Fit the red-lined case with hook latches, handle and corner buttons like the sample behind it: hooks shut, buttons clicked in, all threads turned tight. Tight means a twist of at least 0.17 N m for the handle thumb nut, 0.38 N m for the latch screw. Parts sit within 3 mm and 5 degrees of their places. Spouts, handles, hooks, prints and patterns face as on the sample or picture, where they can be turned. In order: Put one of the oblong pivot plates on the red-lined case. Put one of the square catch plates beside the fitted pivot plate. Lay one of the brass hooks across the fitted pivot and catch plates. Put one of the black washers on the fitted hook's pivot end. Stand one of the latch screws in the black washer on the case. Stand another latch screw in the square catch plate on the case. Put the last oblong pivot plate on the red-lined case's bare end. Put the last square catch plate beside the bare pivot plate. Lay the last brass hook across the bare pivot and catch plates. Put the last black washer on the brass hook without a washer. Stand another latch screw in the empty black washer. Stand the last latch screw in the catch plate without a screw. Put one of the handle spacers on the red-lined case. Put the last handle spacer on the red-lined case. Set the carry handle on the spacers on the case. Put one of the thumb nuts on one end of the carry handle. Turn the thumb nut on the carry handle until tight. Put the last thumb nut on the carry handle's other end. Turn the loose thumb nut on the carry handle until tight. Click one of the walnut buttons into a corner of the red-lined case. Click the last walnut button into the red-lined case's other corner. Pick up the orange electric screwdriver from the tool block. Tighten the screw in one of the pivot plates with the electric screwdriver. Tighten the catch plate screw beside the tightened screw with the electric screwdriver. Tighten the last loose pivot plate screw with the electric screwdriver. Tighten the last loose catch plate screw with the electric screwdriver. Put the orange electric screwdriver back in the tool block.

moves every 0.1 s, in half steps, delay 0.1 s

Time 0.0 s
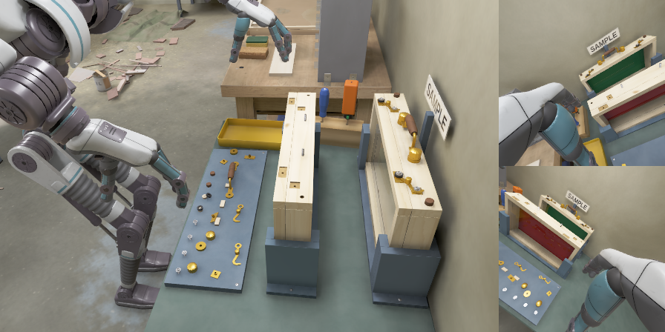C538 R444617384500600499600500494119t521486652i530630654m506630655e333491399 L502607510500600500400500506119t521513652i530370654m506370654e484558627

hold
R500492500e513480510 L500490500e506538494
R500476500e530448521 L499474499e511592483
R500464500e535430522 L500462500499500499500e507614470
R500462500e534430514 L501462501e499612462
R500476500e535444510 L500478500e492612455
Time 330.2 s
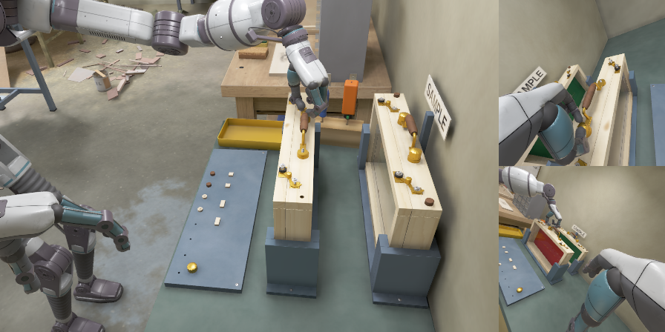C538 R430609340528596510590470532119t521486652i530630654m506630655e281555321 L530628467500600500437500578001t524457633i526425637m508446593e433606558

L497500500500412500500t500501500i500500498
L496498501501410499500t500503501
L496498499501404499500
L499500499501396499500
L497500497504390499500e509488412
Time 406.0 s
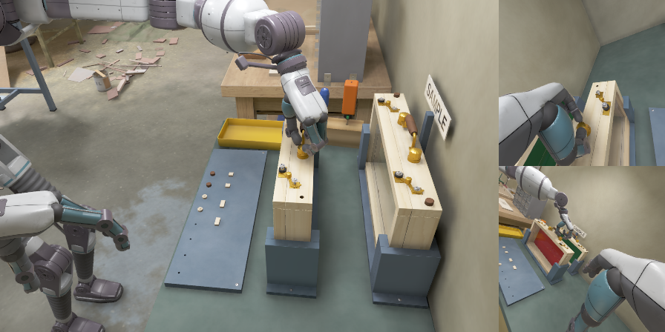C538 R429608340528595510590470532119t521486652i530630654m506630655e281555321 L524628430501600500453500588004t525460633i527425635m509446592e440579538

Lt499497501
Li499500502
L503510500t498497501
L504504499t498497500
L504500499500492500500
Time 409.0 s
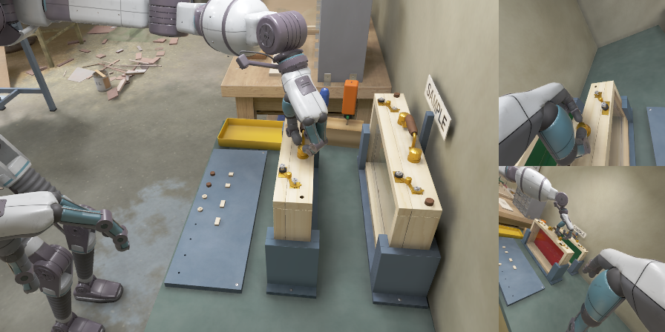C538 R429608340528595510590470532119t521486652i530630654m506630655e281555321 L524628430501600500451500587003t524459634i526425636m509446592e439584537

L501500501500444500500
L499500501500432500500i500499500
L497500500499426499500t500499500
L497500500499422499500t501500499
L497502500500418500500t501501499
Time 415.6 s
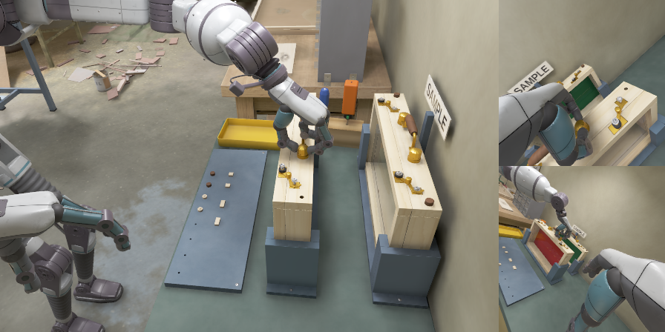C538 R429608340528595510590470532119t521486652i530630654m506630655e281555321 L524631430501600501409500541006t527462633i527423636m509446584e440581539

L500500497499526501500
L500502494499524501500m500500496
L500502494500522503500
L499502496500522500500
L499502496500524500500i501519489m500498499
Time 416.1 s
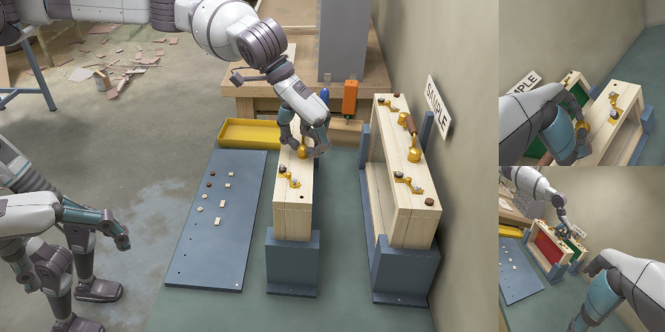C538 R429608340528596510590470532119t521486652i530630654m506630655e281555321 L524631430501600500421501561006t527462633i530424636m509446579e440582541

L499502496499524501500
L500500500500496500500
hold
Lt503479491i494517490
hold
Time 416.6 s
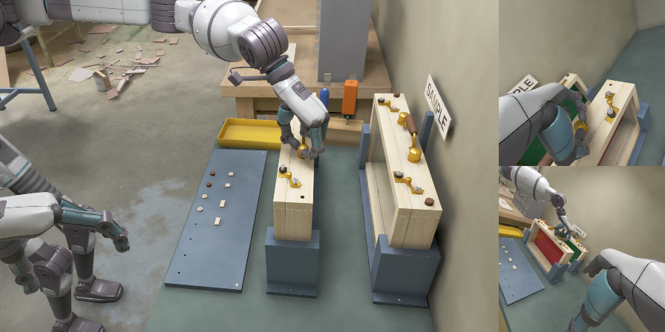C538 R429608340528595510590470532119t521486652i530630654m506630655e280555321 L523631429501600500421501562004t521460633i531427636m509444579e440582541

hold
Lt509479490i503520488
L503502503500500500500 B500500500
hold
hold
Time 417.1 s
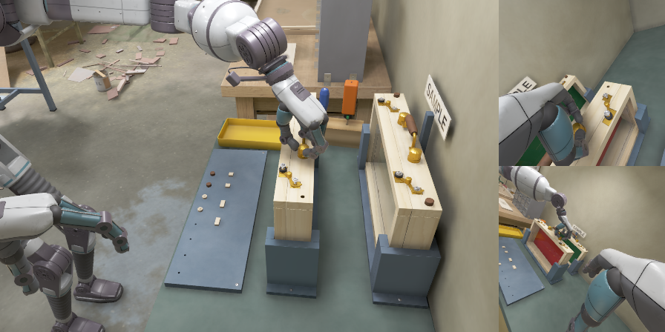C538 R429608340528596510590470532119t521486652i530630654m506630655e280555321 L523631428501600500422501563005t522461634i526426637m509444579e440582540

hold
L500500500500500500500
hold
hold
hold
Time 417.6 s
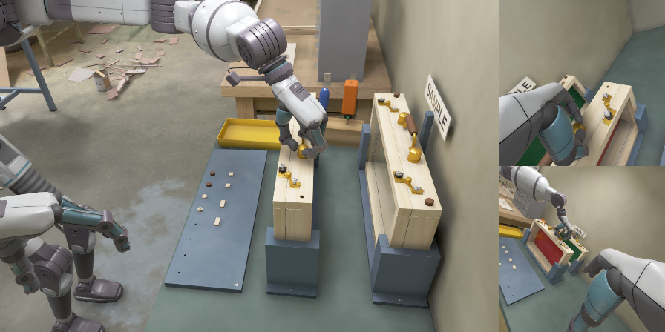C538 R429608340528596510590470532119t521486652i530630654m506630655e280555321 L523631428501600500422501563005t522461634i526427637m509444579e440583541

Lt506479489i504518488
Lt503490496i502509495
Lt500501500i500500501
Li499499500
Lt500501500
Lt500501500i500498500
Lt500502500i500498500
Lt500506500i499494499m500500501
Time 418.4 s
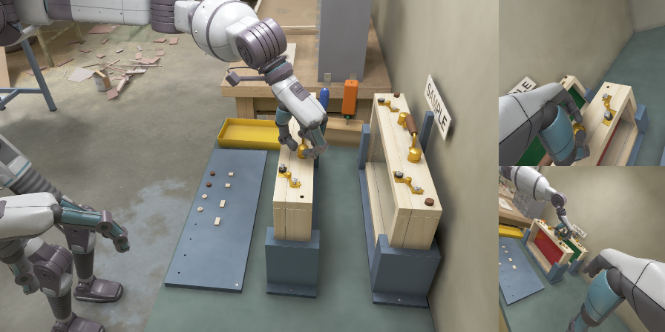C538 R429608340528596510590470532119t521486652i530630654m506630655e280555321 L523631428501600500422501563009t522464634i526425637m509444579e440582540

Lt501509501i499491499m500501506
Lt501504500i499493499m500502509
Lt502500499m500502509
Lt501496499m500500507
Lm500500505
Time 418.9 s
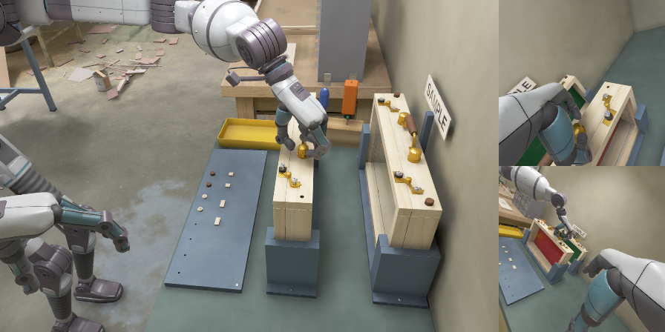C538 R429608340528596510590470532119t521486652i530630654m506630655e280555321 L523631428501600500422501563017t524469633i525416636m509446589e440582540

hold
Lm500500502
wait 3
L500500503500496500500
hold
hold
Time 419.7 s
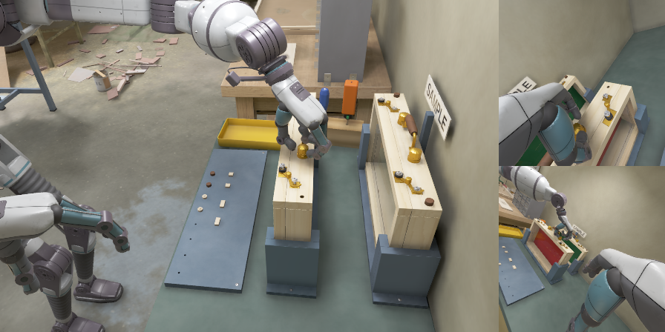C538 R429609340528596510590470532119t521486652i530630654m506630655e280555321 L523631428501600500421501561015t524467633i525416636m509446593e440582541

L500500500
hold
L501500501501498501500
L510502513501490501500
L518504524501478501500
L515504521500454500500
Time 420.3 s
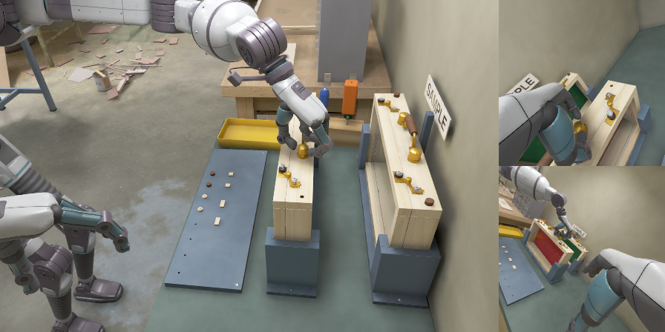C538 R429609340528596510590470532119t521486652i530630654m506630655e280555321 L525631431500600501416500555015t524467633i525416636m509446593e440582541

L506502509500432500500
L499500499501420499500e499484453
L497498497501416499500
L496498496501418499500
L494500497501422499500e491490416
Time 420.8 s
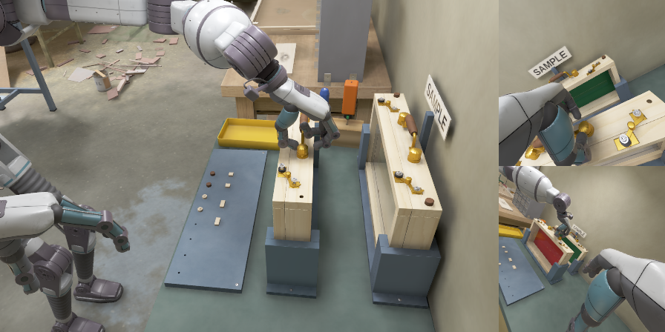C538 R429609340528596510590470532119t521486652i530630654m506630655e280555321 L526631433499600499401499488018t520469634i525416636m508444595e439580529

L494502497503446497500t504497499
Lt508496498m500502499
Lt511495497m500503498
Lt512494496m500504497
Lt511496497i500502500m500506496
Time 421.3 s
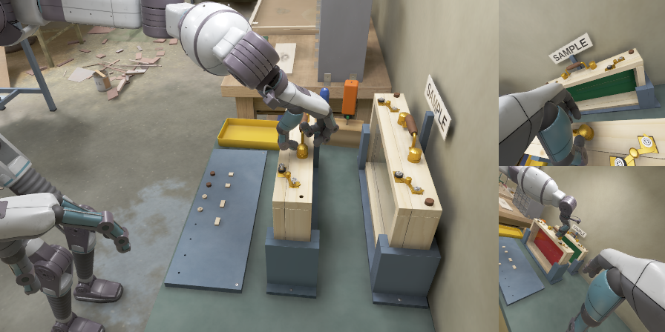C538 R429609340528596510590470532119t521486652i530630654m506630655e280555321 L526631433498600501405499467021t516470635i525416636m508441596e438578521

Lt509497498i501505500m500505497
L493504496497496497500t508498498i501506499m501504497
Li501506499
L492504497499498496500i501505500
L492504497499500496500i500505500
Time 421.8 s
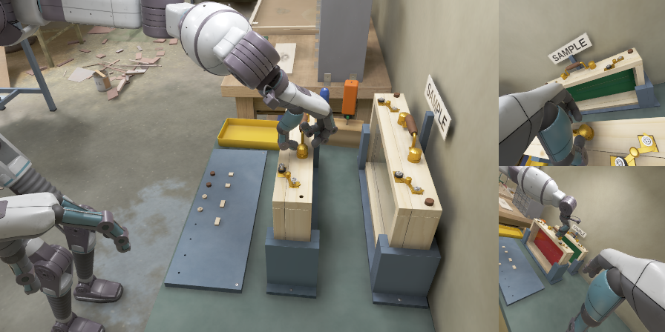C538 R429609340528596510590470532119t521486652i530630654m506630655e280555321 L526631433498600502405499469017t517471635i527424635m508442595e438578521

L493504496497502497500i500504500
L493504496497522497500i500505500
L493504496497546497500i501505500m500504498
L496504496497560497500i501505500e508508568
L497502497496562499500i500505500
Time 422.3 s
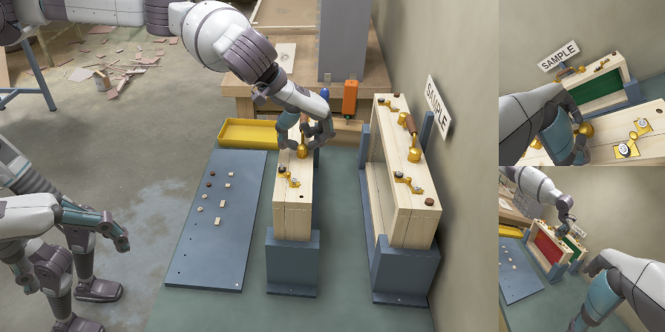C538 R429608340528595510590470532119t521486652i530630654m506630655e280555321 L526631433499600502400499505010t524469633i528431636m508445593e439579531

L497502497497564500500t501497499i500502499m500501499
L499502496497566500500t501489497i502509494m500500496
L497502494497566500500t502482494i504516489m500501496e500510537
L496500493497566500500t502482493i504519488m500500496
L494500494497566500500t501482492i505522487m500500496
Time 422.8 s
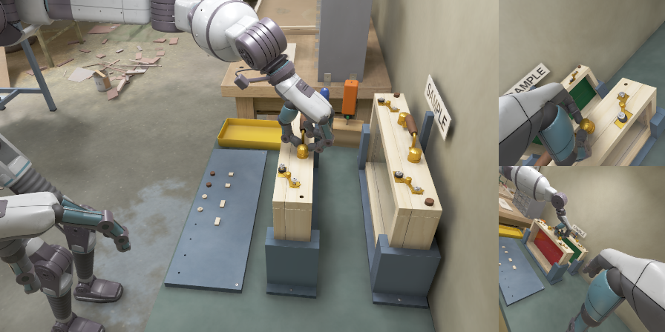C538 R430608340528596510590470532119t521486652i530630654m506630655e280555321 L527631433500600501416499555005t527464633i527430636m509446589e440582541

L493500493499564501500t499482491i505523486m500500496
L492500491499544501500t499483492i505523486m500500496
L497498500500486500500t496482492i505524486m500500496
hold
Lt497480490i505523485m500500496
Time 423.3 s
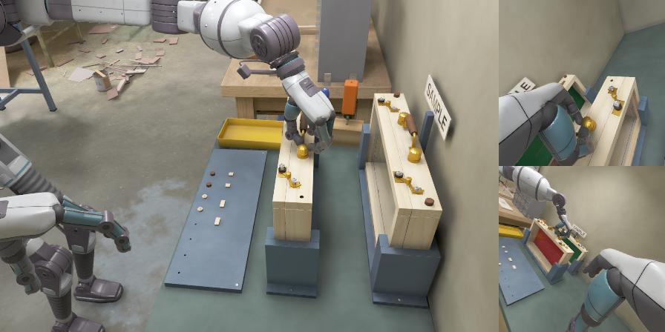C538 R429609340528596510590470532119t521486652i530630654m506630655e280555321 L527631433501600501425500566002t529461633i527432637m509446583e440583541

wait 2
Li505523484m500499498
Lt498487494i503516491m500499499
Lt500497499i501504498m500500501
Lt500501500i499500500
Li499499500
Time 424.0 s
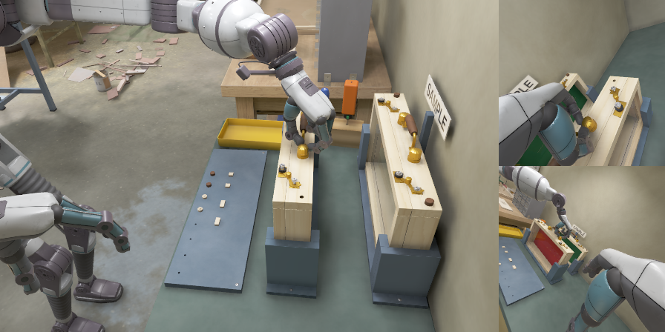C538 R429609340528596510590470532119t521486652i530630654m506630655e280555321 L527631433501600501426499567003t530461634i527431638m509445581e440583541

L494502497t499502500
Li500499499
Lt500505500i500497499
Lt497508500i499491498m500501504
Lt495512500i498485497m500500507
Lt496507500i499486497m500501509
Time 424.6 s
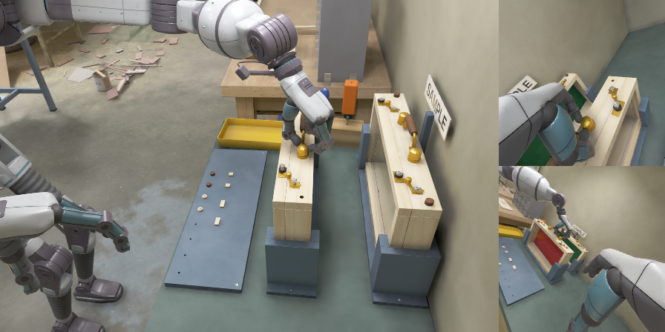C538 R429608340528596510590470532119t521486652i530630654m506630655e280555321 L527631433500600501426499567020t526472634i526417635m509446586e440583541

Lt497501500i499495499m500500507
Lt499497500i500501501m500500505
Lt499496500i500503501
Li500502500
Lt500497500
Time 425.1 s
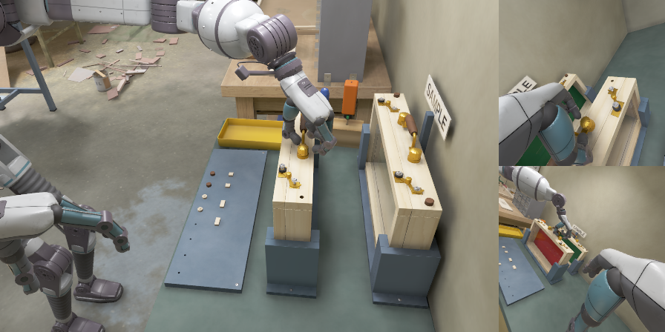C538 R429608340528596510590470532119t521486652i530630654m506630655e280555321 L527631433500600501426499567016t524468634i525416635m509446592e440583541

Lt500497500
Lt500497499
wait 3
L493500490497494500500
L485502481497486500500
L486502486499476501500
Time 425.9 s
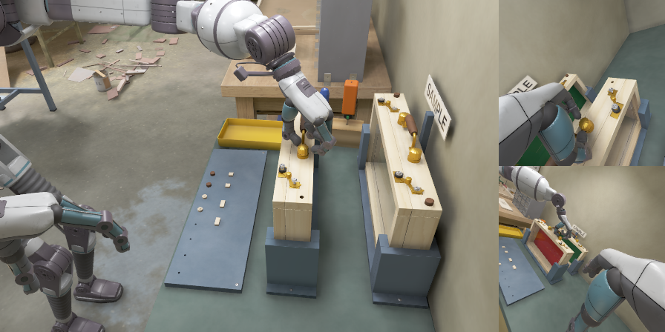C538 R429608340528596510590470532119t521486652i530630654m506630655e280555321 L525631430500600500422500562014t524466633i525416635m509446592e440583541

L494500494500466500500
L497500500500446500500
L499502501501430499500t500501500e502484470
L499500501501430499500
L499498499501438499500
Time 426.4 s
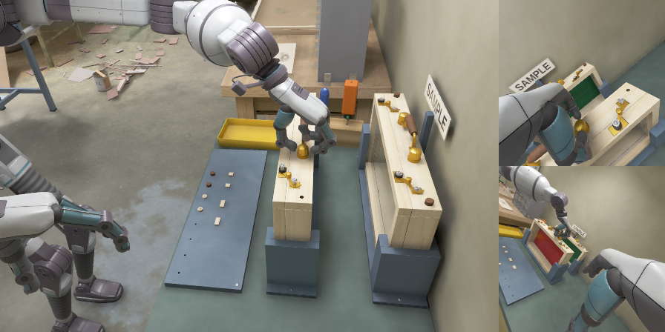C538 R429609340528596510590470532119t521486652i530630654m506630655e280555321 L524631430500600499401500513015t524467633i525416635m509446592e440581536

L499500499501438499500
L497500500501434499500e494488433
L499500501501454499500
L499500501503482500500m500500501
L500504503503496500500
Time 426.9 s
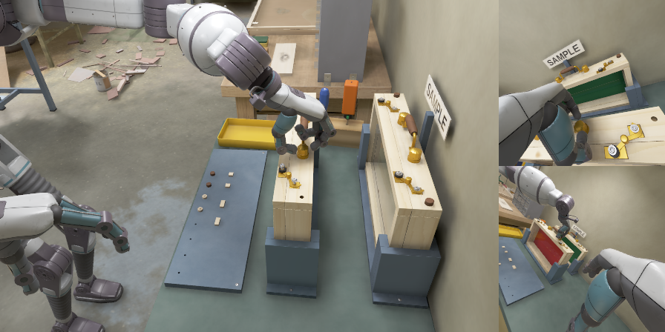C538 R429609340528596510590470532119t521486652i530630654m506630655e280555321 L524631430501600499403500476015t524467633i526416635m509446593e439580524

hold
Lt500499500i500501500
L500502503t500496500i501505500
L500502506501502501500
Lt500496500i501505500
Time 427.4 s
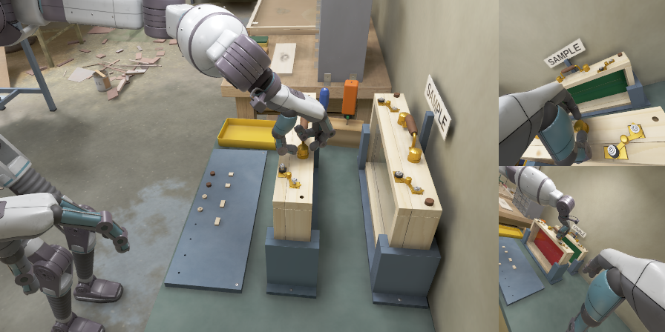C538 R429609340528596510590470532119t521486652i530630654m506630655e280555321 L524631430501600500403501476011t524464633i526420635m509446593e439579524

L501502504500502500500i500505500
L501502504499502501500i500502500
L501502504499504501500t500497498i501505497m500500499
Lt501489495i502512494m500500496
L500502503499506499500t502482491i504518490
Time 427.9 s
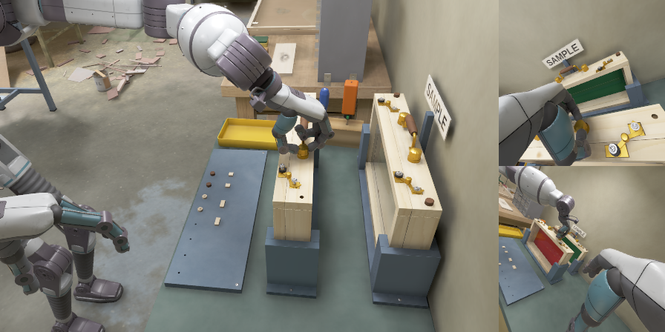C538 R429609340528596510590470532119t521486652i530630654m506630655e280555321 L524631430500600501402500479007t525462632i527424634m509446591e439579524

L500500503499514499500t502483492i503517491m500500496
L500500503499522501500t501481492i503519491m500500496
L501500501499528501500m500500496
L501500501500530500500m500500496
L501502501500530500500t500481491i504519490m500500496
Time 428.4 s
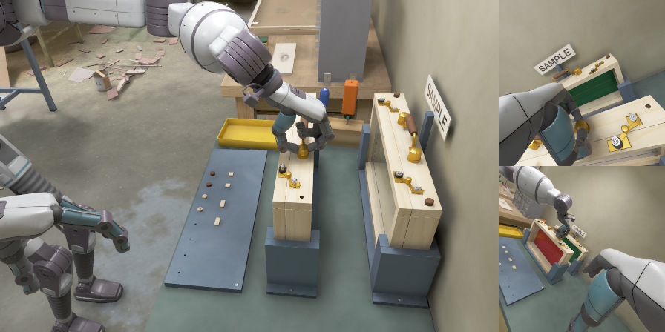C538 R429608340528595510590470532119t521486652i530630654m506630655e280555321 L524631431500600501400500498006t526462633i526424635m509446585e439580530

L501502501499530501500
L500502500499532501500m500500496e503500528
L500502497499532501500
L500502497500524500500
L500502497499516499500m500498499
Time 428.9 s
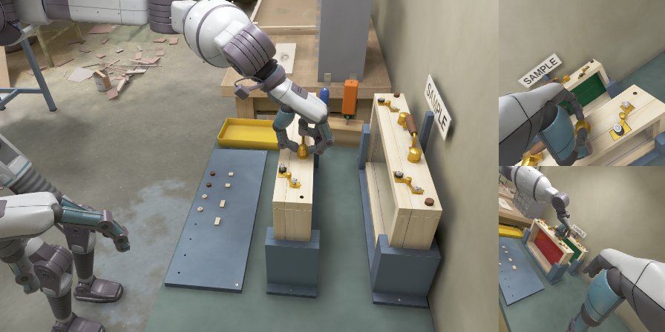C538 R429608340528596510590470532119t521486652i530630654m506630655e280555321 L524631431500600501403500523007t527462633i531424636m509446579e440581536

L500500500500494500500
hold
hold
hold
hold
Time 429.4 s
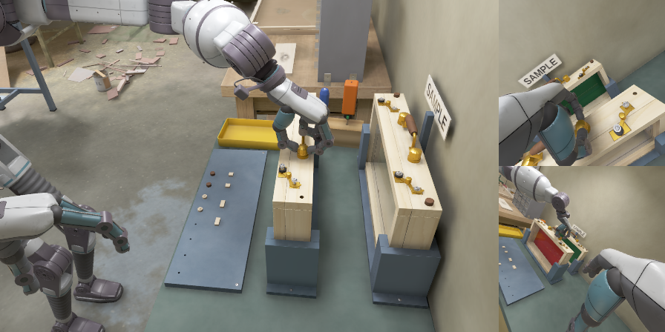C538 R429609340528596510590470532119t521486652i530630654m506630655e280555321 L524631431500600501402500519007t527462633i532424636m509444579e440581535

Lt500490496i499511495
Lt499500500i500501500
Lt500501500i500499500
Lt500501500
Lt500501500i500499500
hold
Lt499505500i500495500m500500501
Lt498506500i498493499m500501506
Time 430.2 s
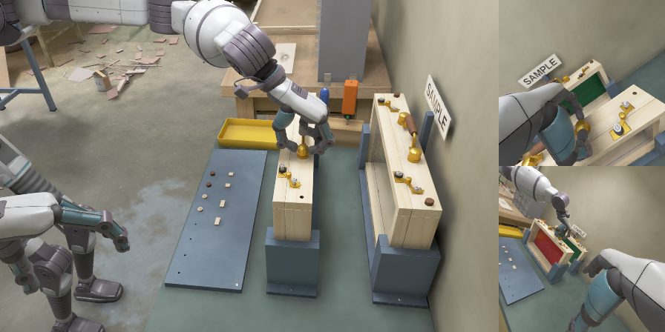C538 R429608340528596510590470532119t521486652i530630654m506630655e280555321 L524631431500600501402500520014t526467633i531420636m509444579e440581535

Lt498504500i496494499m500502509
Lt499499500i497498500m500502509
Lt499497500i497501500m500500507
Li498501500m500500505
hold
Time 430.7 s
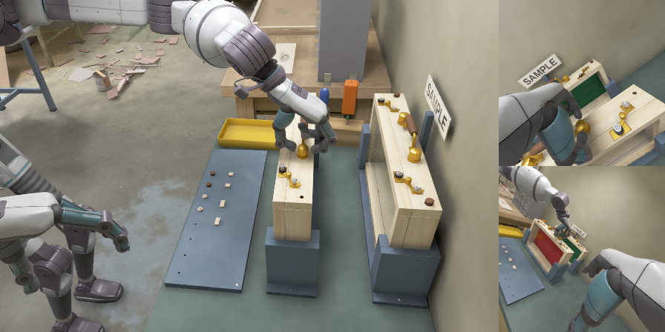C538 R429608340528596510590470532119t521486652i530630654m506630655e280555321 L524631431500600501402500520015t524467633i527417635m509446591e440581535

Li499500500
hold
L500496500t500498500i500504500
L500488500t500496500i500505500
L500476500t500496500
L500464500t500501500i500501500
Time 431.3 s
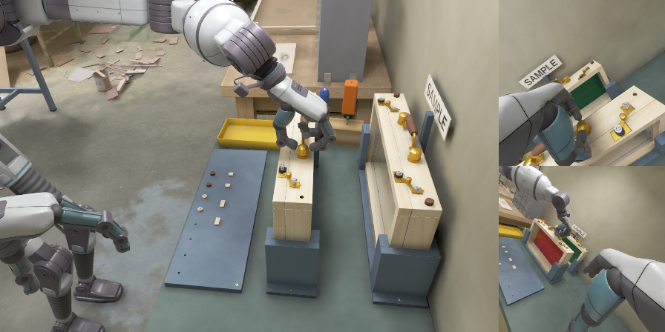C538 R429609340528596510590470532119t521486652i530630654m506630655e280555321 L524627431500600501402500520009t524463634i526421635m509446592e440580535

L487456504t500497498i501504498m500500499
L466452511t500501500i500501500m500500501e504476527
L440458522t500498500e504478550
L415470530t500497499i500504499m500500499e502488565
L401486536500498503500t500499500i500499500m500499500e498500572
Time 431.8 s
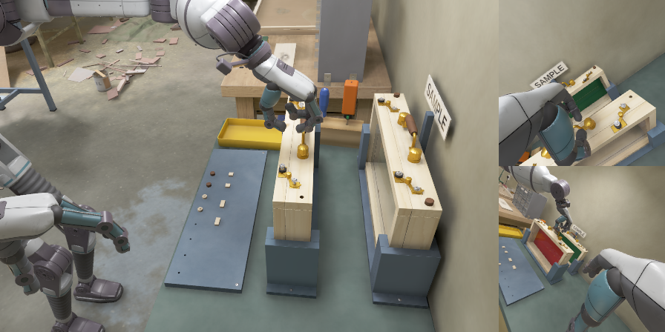C538 R429609340528595510590470532119t521486652i530630654m506630655e280555321 L512618435501600501402501520007t524462633i526423635m509446593e440575546

L396494537500498503500e495504566
L395496536m500500501e494504562
L395498536e494506554
L395498536e492504549
L396494534e493500544
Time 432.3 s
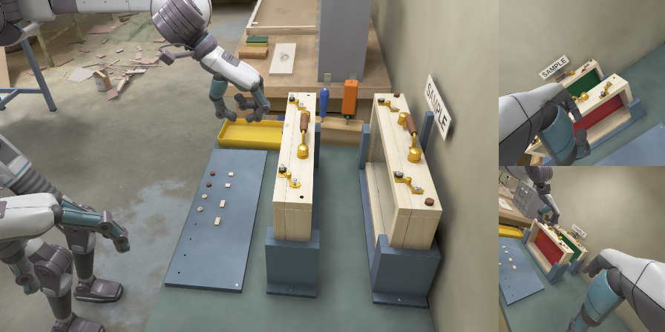C538 R429609340528595510590470532119t521486652i530630654m506630655e280555321 L484616444501600500402501519007t524462633i526422635m509446593e439576562

L396500537500498503500e491504542
L398508542e491510542
L410522549e487516547
L426546556e483526554
L450568560e477538559
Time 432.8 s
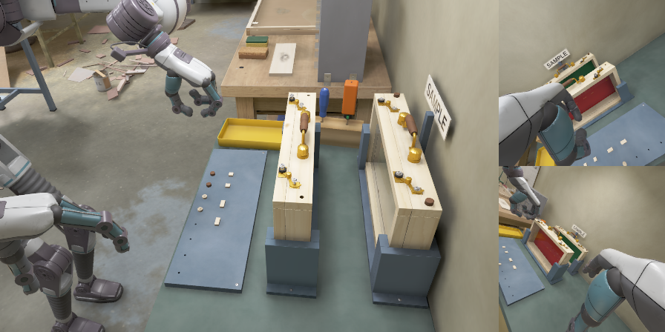C538 R429608340528595510590470532119t521486652i530630654m506630655e280555321 L460620456501600499402501518007t524462633i526422635m509446593e435580576

L474586562e474544562
L494592559500498503500e471544559
L502594557e468542556
L507594555e466540556
L508596554e466540553
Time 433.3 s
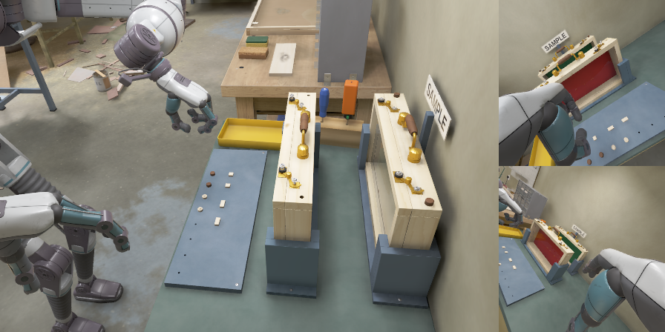C538 R429608340528595510590470532119t521486652i530630654m506630655e280555321 L457647473500600500401500517007t524462633i526422635m509446593e427591592

L508596551e466540548
L508598548500498500500e466540542
L507600538e469540531
L504606527e474544517
L501604513e480546505
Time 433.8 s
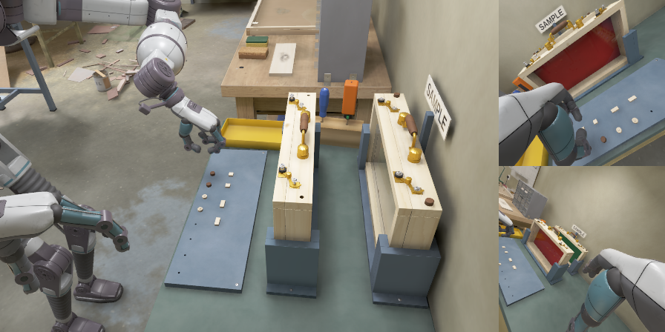C538 R429608340528596510590470532119t521486652i530630654m506630655e280555321 L459674483499600500401499516007t524462633i526422635m509446593e419602601

L500596506e484544496
L500576500e487536493
L500554500e492526494
L500528500e496514496
L497512500
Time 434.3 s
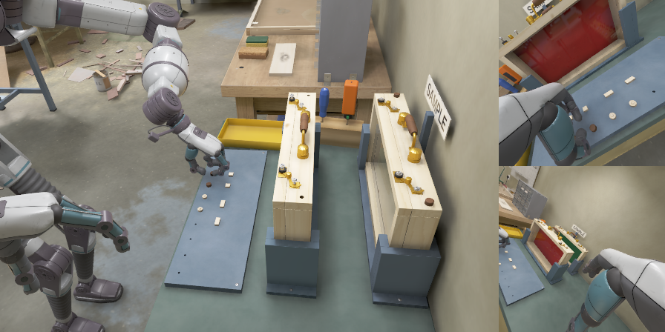C538 R429609340528596510590470532119t521486652i530630654m506630655e280555321 L459690484499600500401499516007t524462633i526422635m509446593e416611600

hold
hold
L499504490
L497508480500498500500
L496516479
L497520483
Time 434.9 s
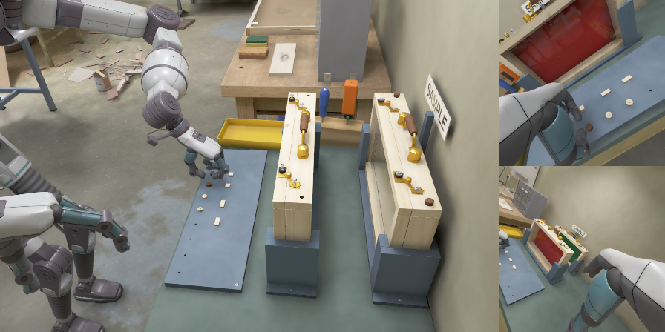C538 R429609340528596510590470532119t521486652i530630654m506630655e280555321 L458692481500600500401500515007t524462633i526422635m509446593e417613597

L499520490
L500514497
L499508501
hold
L500500500
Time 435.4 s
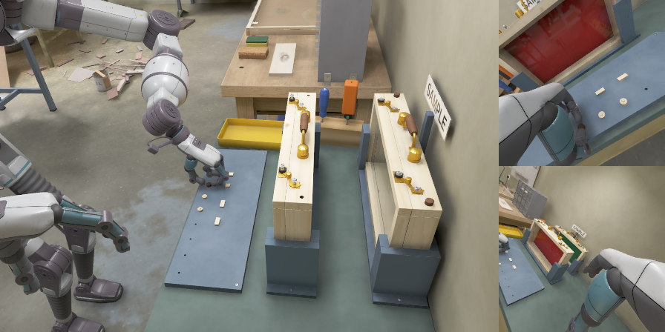C538 R429608340528596510590470532119t521486652i530630654m506630655e280555321 L458695479500600500401500515007t524462633i526422635m509446593e416615596

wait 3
Lt500496500i500503500
Lt500494500i500505500
hold
Li501505500
Lt500498500i501505500
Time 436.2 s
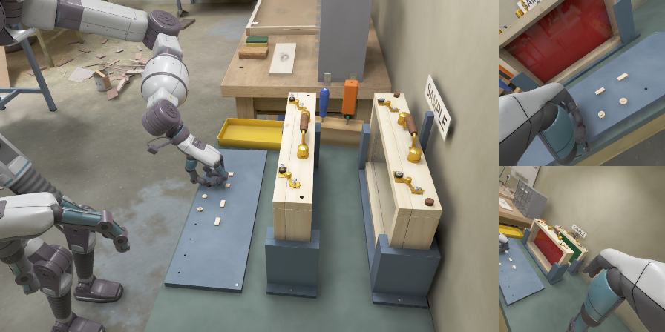C538 R429608340528596510590470532119t521486652i530630654m506630655e280555321 L458695479500600500401500515000t524457633i527426635m509446593e416615595

Lt500502500i500501500
Lt500499498i500502498m500500498
Lt500496497i500503497m500501496
Lt501494498i501506498
Lm500500496
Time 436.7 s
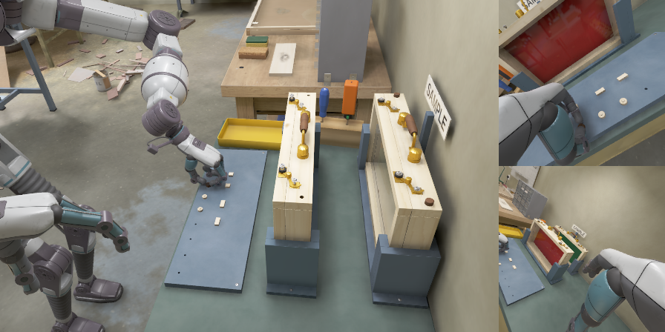C538 R429609340528596510590470532119t521486652i530630654m506630655e280555321 L458695479500600500401500515000t524457633i527427635m509446590e416615595

Li501506498m500500496
Lm500500496
Lm500500496
L500500500
L500496500m500500496
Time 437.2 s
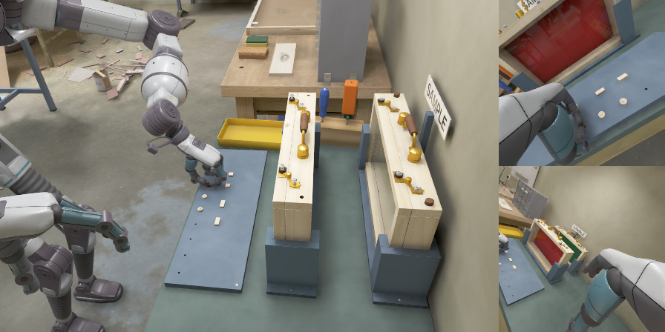C538 R429608340528596510590470532119t521486652i530630654m506630655e280555321 L458695479500600500401500515000t524457633i527428636m509446584e416615596

L500492500
L500488500m500499497e506488500
L501482501
L500476500
L500460500m500499498
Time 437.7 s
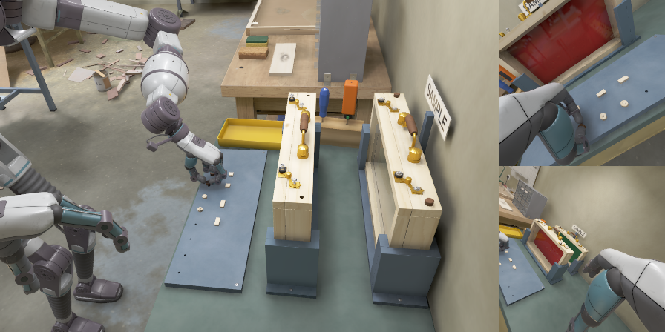C538 R429608340528596510590470532119t521486652i530630654m506630655e280555321 L458691480500600500401500515000t524457633i527428636m509445580e417613596

L500434500e510470507
L500412494e517458503
L496402482e523458492
L495402463e530462473
L492406443e536466451
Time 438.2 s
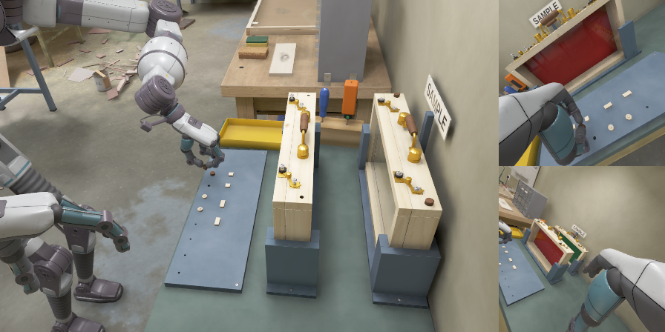C538 R429608340528596510590470532119t521486652i530630654m506630655e280555321 L458671477500600499401500515001t524457633i527428636m509444578e422603595

L489414432e540470435
L488418425e542472425
L488422422e539474420
L489420421e535470418
L488422422e532466415
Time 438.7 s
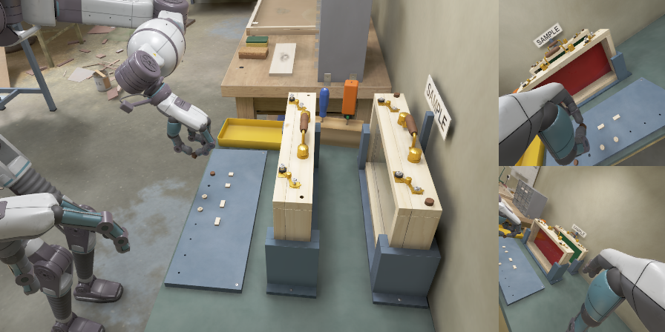C538 R429608340528596510590470532119t521486652i530630654m506630655e280555321 L455646456500600500401500515000t524457633i527428636m509444578e432596576

L488422422e529466415
L489422421e525464414
L495424421e521462412
L513430420e516462414
L535444418e512466418
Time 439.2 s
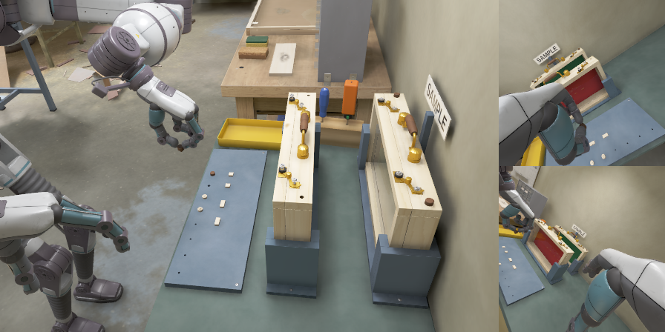C538 R429608340528596510590470532119t521486652i530630654m506630655e280555321 L453627437499600500401499515000t524457633i527428636m509444578e439586553

L559460423e508470425
L580480433e503478438
L592496443e502488448
L599504450e499492450
L601508454e498496449
